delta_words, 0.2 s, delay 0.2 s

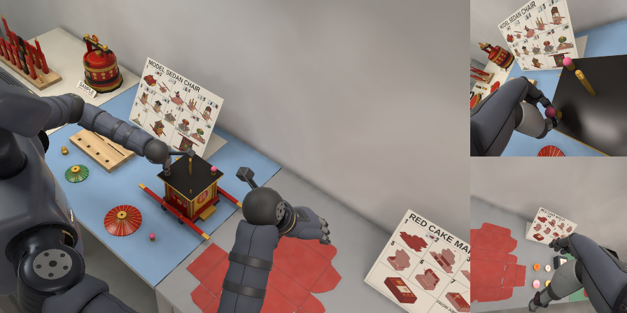R 169 804 510, 0 100 0, 89 0 45, 96, tips 15 -12 123, 21 106 124, 4 106 125, -13 107 122, -28 104 102. L -177 1160 1012, -1 100 -2, 6 -2 -100, 4, tips 17 -31 124, 16 -56 125, 6 -45 63, -10 -43 56, -22 -42 51. Camera 1353, 4 73 68, 100 -6 0

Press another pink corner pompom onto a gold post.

R right 0 L down 8 near 1 tipaway 0 close 4t503471487i505528485m500500501r500500500l500500500
